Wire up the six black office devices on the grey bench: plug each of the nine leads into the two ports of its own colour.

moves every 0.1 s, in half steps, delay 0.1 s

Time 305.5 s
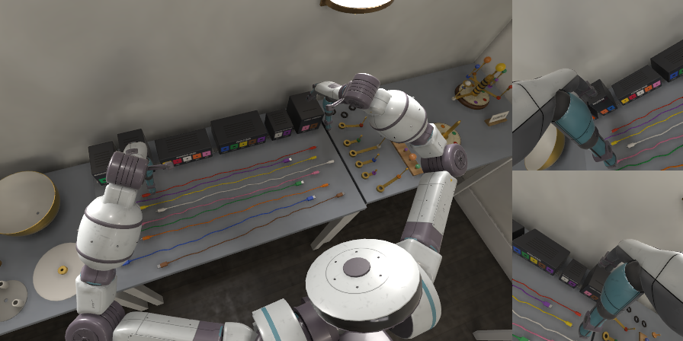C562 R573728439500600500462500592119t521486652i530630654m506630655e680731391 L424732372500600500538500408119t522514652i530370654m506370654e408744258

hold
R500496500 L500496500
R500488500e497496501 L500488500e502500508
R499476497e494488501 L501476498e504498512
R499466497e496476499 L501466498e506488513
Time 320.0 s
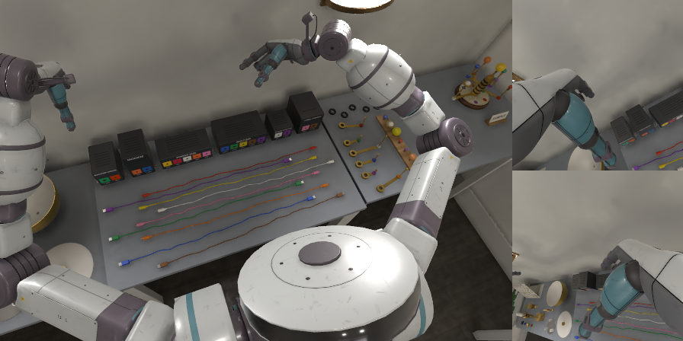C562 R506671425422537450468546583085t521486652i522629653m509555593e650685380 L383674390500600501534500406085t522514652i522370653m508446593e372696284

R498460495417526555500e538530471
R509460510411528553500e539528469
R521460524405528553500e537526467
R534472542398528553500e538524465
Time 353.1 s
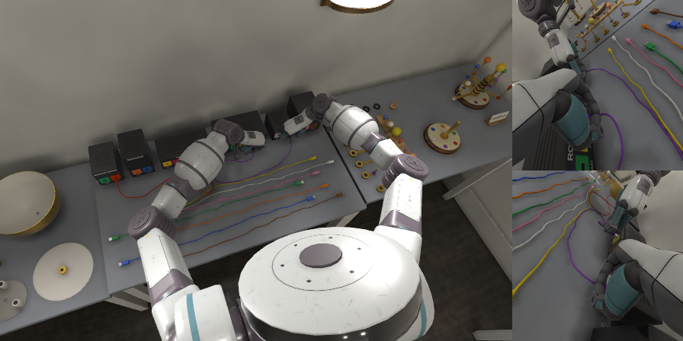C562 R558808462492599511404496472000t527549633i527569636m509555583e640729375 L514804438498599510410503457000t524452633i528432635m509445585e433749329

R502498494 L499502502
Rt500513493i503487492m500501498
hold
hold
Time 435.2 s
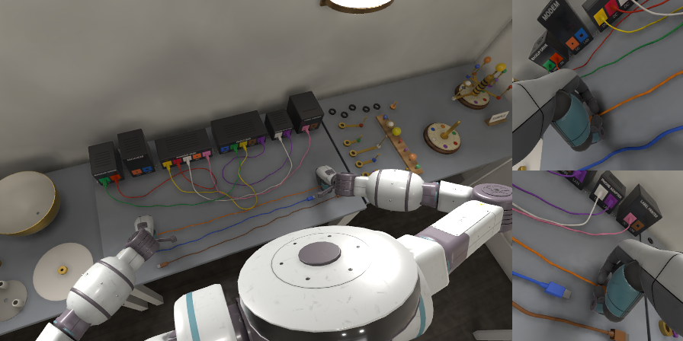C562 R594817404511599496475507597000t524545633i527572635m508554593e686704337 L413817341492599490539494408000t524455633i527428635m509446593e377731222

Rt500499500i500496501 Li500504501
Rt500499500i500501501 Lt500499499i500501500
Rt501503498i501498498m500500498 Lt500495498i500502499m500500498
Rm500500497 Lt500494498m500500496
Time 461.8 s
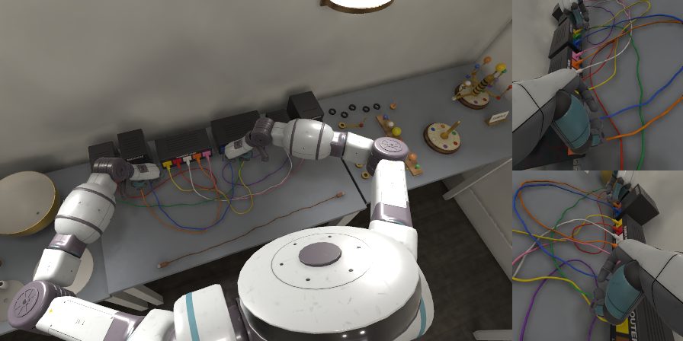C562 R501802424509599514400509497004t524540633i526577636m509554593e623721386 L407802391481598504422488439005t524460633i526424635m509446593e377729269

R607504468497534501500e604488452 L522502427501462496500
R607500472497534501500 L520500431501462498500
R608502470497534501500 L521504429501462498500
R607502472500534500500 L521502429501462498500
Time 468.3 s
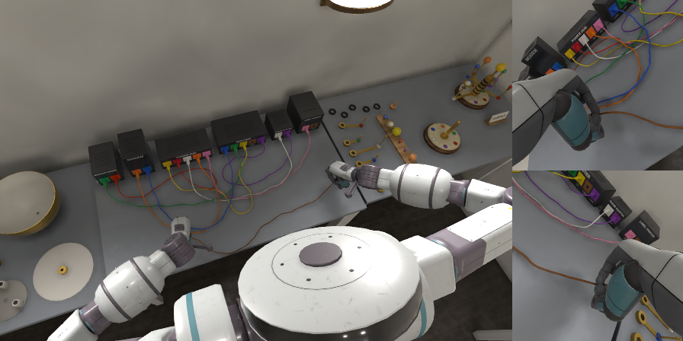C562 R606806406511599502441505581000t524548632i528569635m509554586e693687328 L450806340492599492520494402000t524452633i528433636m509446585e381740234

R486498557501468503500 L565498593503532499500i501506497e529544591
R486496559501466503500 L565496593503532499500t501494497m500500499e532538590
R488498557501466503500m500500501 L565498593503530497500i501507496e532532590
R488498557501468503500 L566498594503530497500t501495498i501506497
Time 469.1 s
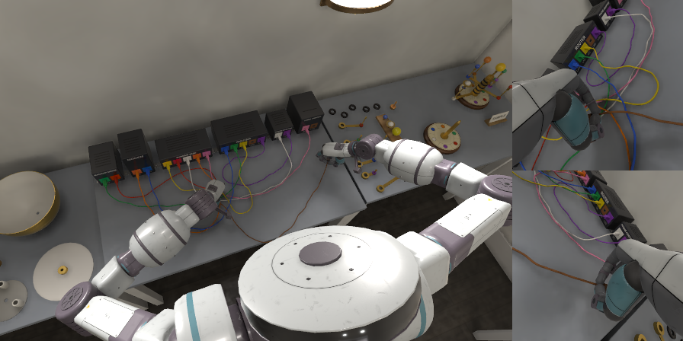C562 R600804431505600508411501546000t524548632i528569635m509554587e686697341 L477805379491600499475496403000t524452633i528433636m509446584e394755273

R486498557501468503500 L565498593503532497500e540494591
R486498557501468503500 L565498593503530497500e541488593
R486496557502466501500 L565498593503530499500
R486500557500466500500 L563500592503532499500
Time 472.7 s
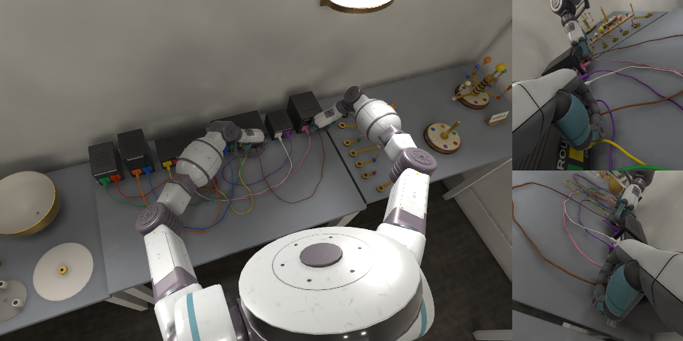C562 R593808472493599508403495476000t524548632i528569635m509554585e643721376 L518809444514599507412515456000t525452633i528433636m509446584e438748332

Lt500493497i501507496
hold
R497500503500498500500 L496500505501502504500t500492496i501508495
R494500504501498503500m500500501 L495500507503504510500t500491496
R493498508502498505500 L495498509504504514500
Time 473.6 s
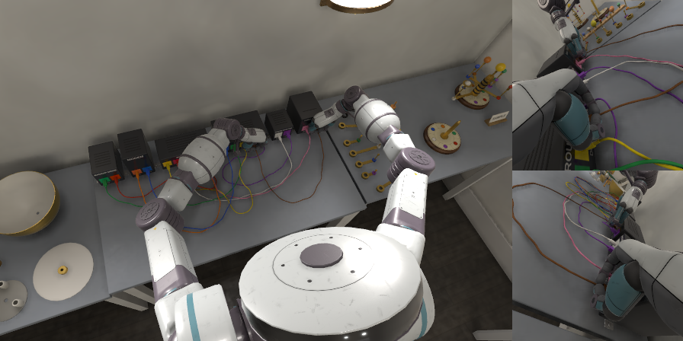C562 R592808473490599510404493473000t526548632i528569635m509554588e641722377 L517809445503600508409506460000t525452633i528433636m509445583e439745335

R492500516 L491500520503502510500
R494500517t499505498i501495498m500500499 L489498524501502509500t500488494i502512493m500500498
R493500521 L488498528501502509500t500490495i502509494
R493500521t498506498m500500498 L488500528t499493497i502507496
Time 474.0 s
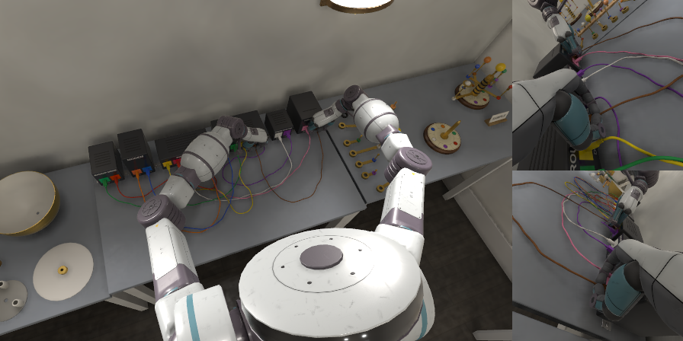C562 R592808474489599510404492473000t527548632i528569635m509554588e639722378 L517809446497600509408501462000t527452633i527433636m509445581e440743337

R493500519500500500500i500494497m500500498 Lt498496498i501504497m500500502
Li500504498m500501504
Rt498507497i501492496m500500498
hold
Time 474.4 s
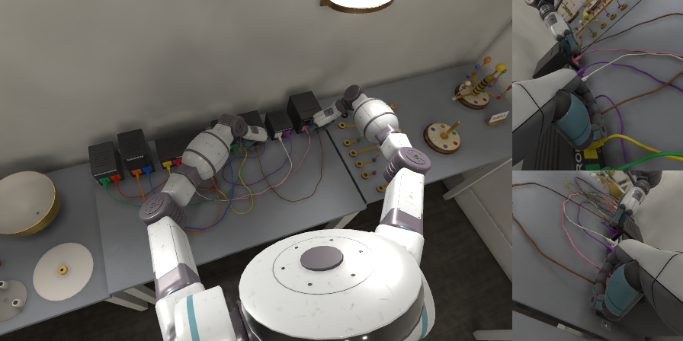C562 R592808474489599510404492472000t527549633i528569635m509554585e639722378 L516809447495599510407499463000t528453633i528433636m509445583e441742338

R495500513t498508496i501491495m500500498 L492504512t497494497i501505496m500500502
R496502505 L494504504
R499502497t498509495i501490494m500501498 L496504499t497492497i501506496m499500500
R500502494e515492495 L498506493e491496497
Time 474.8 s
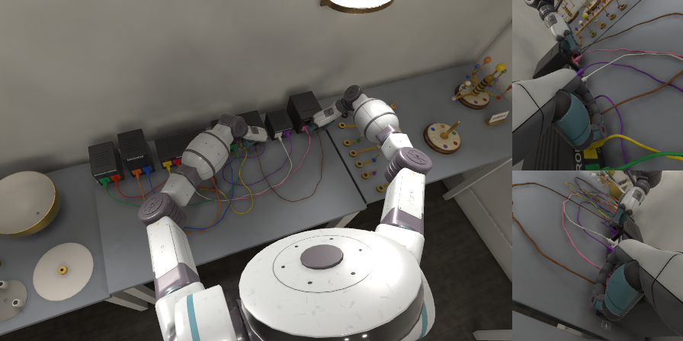C562 R592808474489599510404492472000t526549633i527569635m509554583e640722378 L516809447495599510407499463000t527453633i527433636m509446586e440742338

R501502492t500510495i502489494m500501498 Lt498492496i501508495
Lt499492496i502509495m500500499
Rt501511494i502489494 L499502497
Lt500491496i502510495m501499498
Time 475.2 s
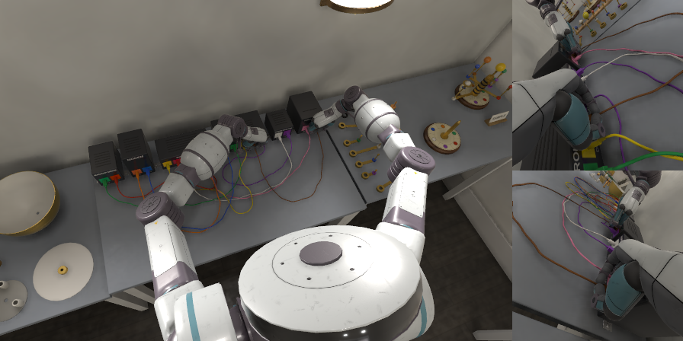C562 R592808473489599510404492473000t525549633i527568635m509556581e642721377 L516809446495599510407499462000t526452633i527432636m508446585e439741337

R500500500t501512493i502488493m500500498 L500500500
hold
Lt500490495i502511494m500500498
hold
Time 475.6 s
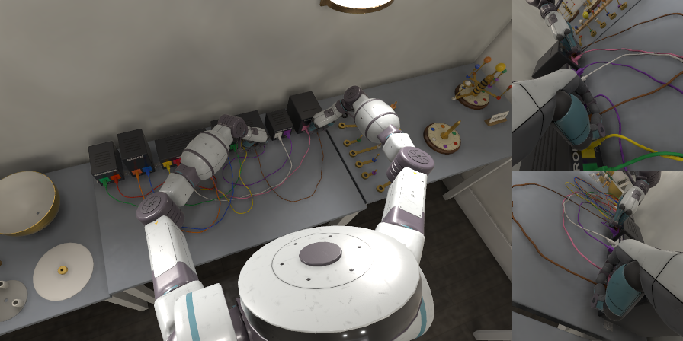C562 R592808473489599510404492473000t525549633i527568635m509556580e641721377 L516809446495599510407499462000t526452633i527432636m509445583e439741338

R500500500 L500500500t500488494i502512493
hold
Lt500489494m500500499
Lt500492496i502509495
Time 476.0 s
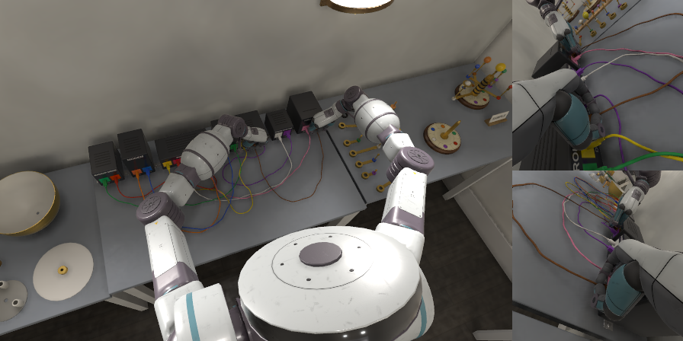C562 R592809473489599510404492473000t525549632i527568635m509556579e641721377 L516809446495599510407499462000t526452633i527432636m509445581e439741338

Lt499494497i501507496m500500501
R500500500 Lt499497499i501504498m500500503
Lt499497498m500501504
hold
Lt499495498i501506497m500500502
Rt501511494 Lt500496498i501505497
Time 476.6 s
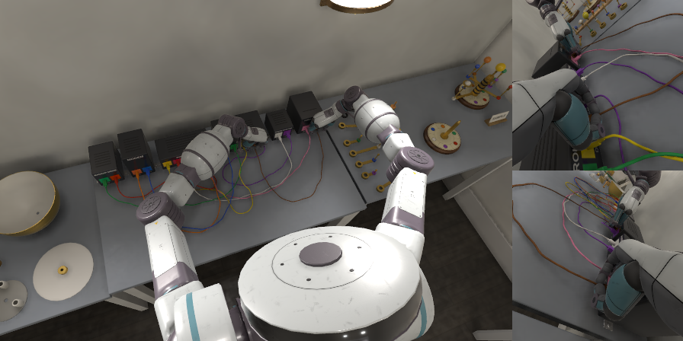C562 R592809473489599510404492473000t525549632i527568635m509556579e641721377 L516809446495599510407499462000t525452633i528432636m509446585e439741338

Rt501502499i501498497m500499504 Lt499503499i500497498m500500503
Rt500487500i499512499m500498509 Lt499513501i498486499m499500506
Rt500480501i498520500m499500510 Lt499518502i498480500m499500507
Rt499481500i497520501m499500508 Lt499519501i497480501
Rt499488501i498512501m500500506 Lt499513500i497482502
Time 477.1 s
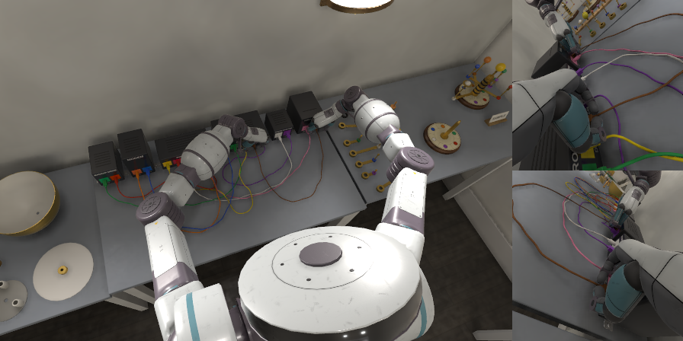C562 R592809473489599510404492473006t525539633i527578634m509554587e641721377 L516809446494599510407499463006t525462634i527425634m508446591e439741337

Rm500500504 Lt500505499i498488500
Ri500501500
Ri500500501
Ri500499500 Li498495502
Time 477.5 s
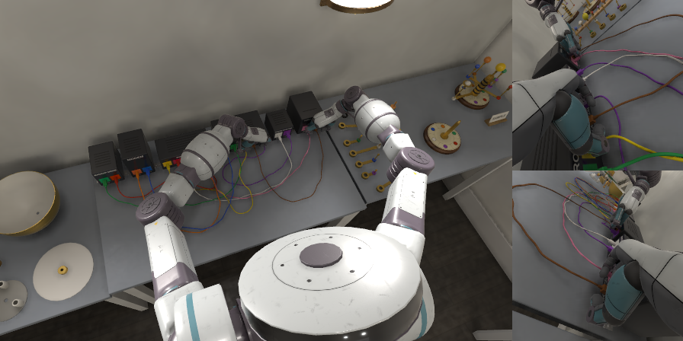C562 R592808473489599510404492472024t524528633i525590635m508554593e641721377 L516808446495599510407499463025t524473633i525410634m508446593e439741337

R500498500 L500500500
R503484491 L503488492500498500500i498497503
R507472473501502498500 L508476477500496500500t500499500i499498502
R516468448501508498500 L512470449499492502500i500502500
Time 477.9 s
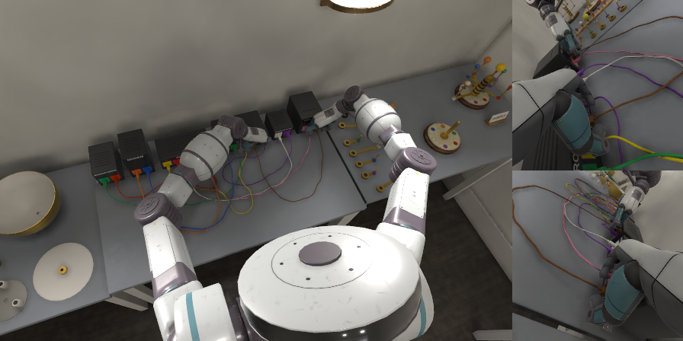C562 R592806472489599510404492473024t524528634i525589635m508555593e643721376 L517807445495599510407499462027t524473633i524406636m508446593e438741337

R521474423499512497500 L515472422499488502500i501505499
R525482405499516496500e605462427 L519482405497484501500i501505499
R525488399499516496500e601454424 L520490397497482501500
R526494397499518497500e594450421 L520494395497480501500
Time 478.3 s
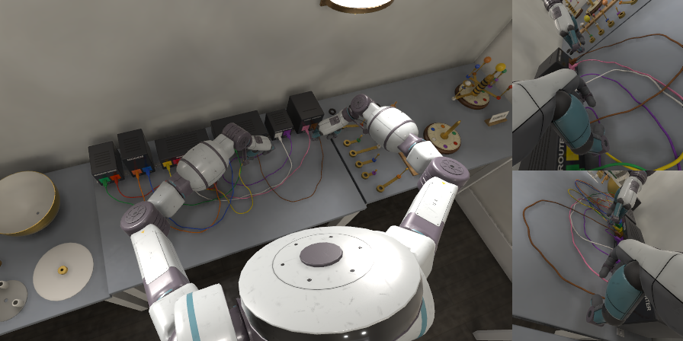C562 R596801456494599511402497481024t524528634i525589635m508555593e662715364 L520802429493599509411498454024t524472633i525410635m508446593e428743330

R525498394499518497500e583450421 L519498392497480501500
R527494395499518496500e574446424 L520494395497480501500
R527494393499518496500e567442426 L520496395497482501500
R527498393497520497500e560438428 L521498393497482503500
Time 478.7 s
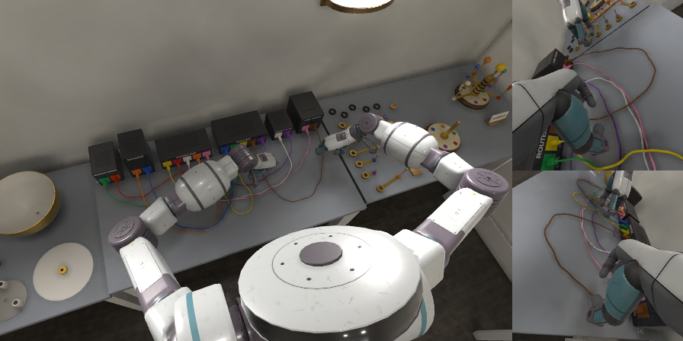C562 R602800435500599512400501494024t524528634i525589635m508555593e679704348 L524801407491599507419497441023t524472633i525411635m508446593e420748319

R526494397497520497500 L520494395497482503500
R525492401499518496500 L519494399497480501500
R524498402499516496500 L518498402497482501500
R520496414499514497500 L516496414497484503500e501524468
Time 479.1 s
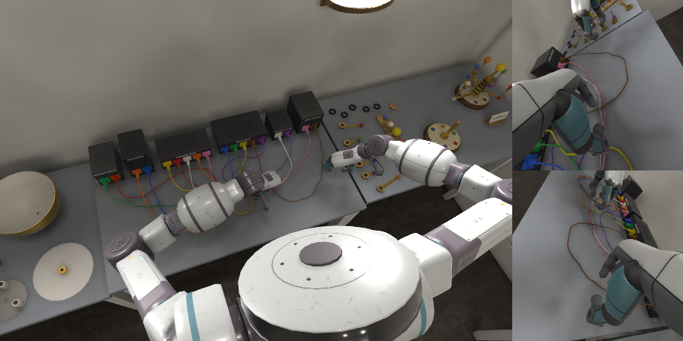C562 R607799413505599511400504508024t524528634i525589635m508555593e690691334 L528800385489599505428495431023t524472633i525411635m508446593e417756309

R516496431497512497500 L515496429497488503500e504516478
R514498450497508497500 L512500449497490501500e503514484
R509500467499506497500 L508502467497494501500e504514489
R503500484 L503500484e503506497
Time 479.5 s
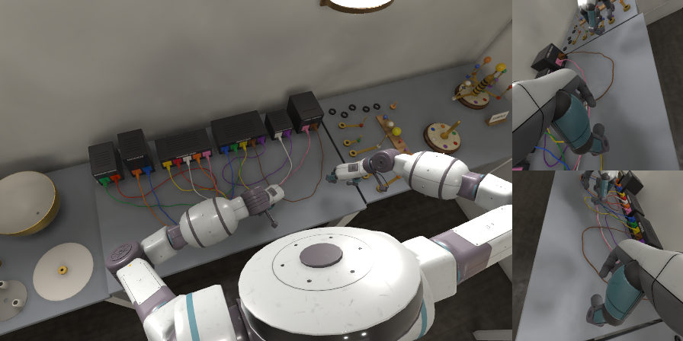C562 R611798400508599510401507515024t524527634i525589635m508555593e695682325 L531799371488599502434494425023t524472633i525411635m508446593e417760303

hold
hold
L499500502500500500500
hold
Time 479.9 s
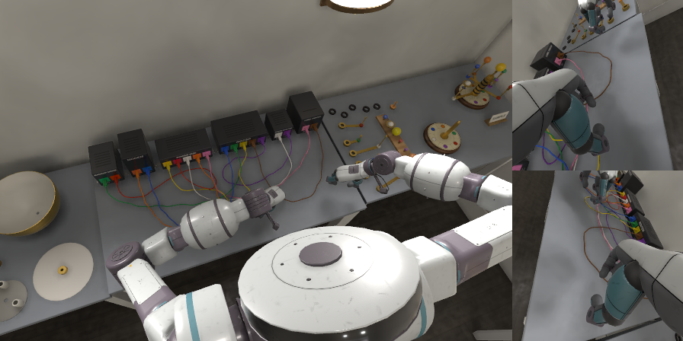C562 R611798399509599510402507516024t524528634i525589635m508555593e696680324 L531799370488599502434493425023t524472633i525411635m508446593e417761302

hold
hold
hold
hold
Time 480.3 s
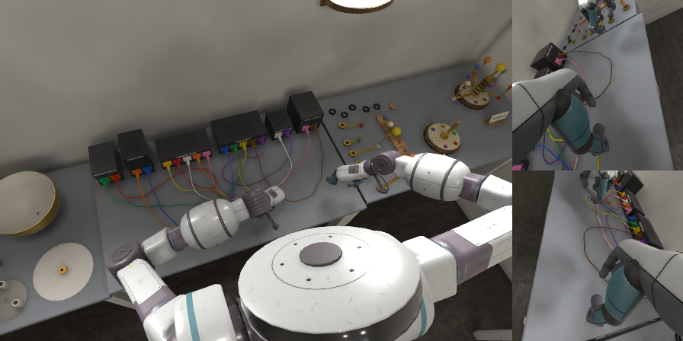C562 R611798399509599510402507516024t524528634i525589635m508555593e695680324 L531799370488599502435493425023t524472633i525411635m508446593e417761302

hold
hold
hold
hold
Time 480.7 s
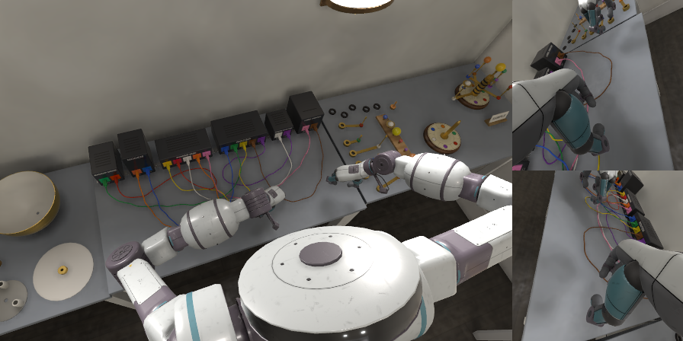C562 R611798399509599510402507516024t524528634i525589635m508555593e695681324 L531799370488599502435493425023t524472633i525411635m508446593e417761302

done
